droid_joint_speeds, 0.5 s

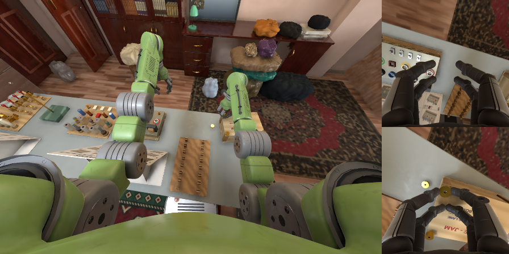R joints 1 9 72 18 42 -123 110, 590 -204 111, 0 0 -100, 38 -93 0, 18, tips 19 -17 147, 18 17 147, -18 8 143, -18 -7 144. L joints -2 49 39 19 130 135 -131, 682 176 223, 0 0 -100, 13 -99 0, 38, tips 19 27 147, 18 -27 147, -18 -27 146, -18 27 146. Torso joints 717. Base. Camera 103 1 753, 52 1 -85, 2 -100 0

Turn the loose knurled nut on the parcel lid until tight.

[-0.06, 0.03, 0.01, -0.06, -0.01, 0.02, 1.85, 0.97, 0.000, 0.000, 0.000, 0.000, 0.000, 0.000, 0.000, 0.000, 0.000, 0.000, 0.000, 0.000, 0.00, 0.00, -0.03, 0.06, -0.03, 0.04, -0.03, 0.70, 0.000, 0.000, 0.000, 0.000, 0.000, 0.000, 0.000, 0.000, 0.000, 0.000, 0.000, 0.000, 0.000, 0.000, 0.000, 0.000]
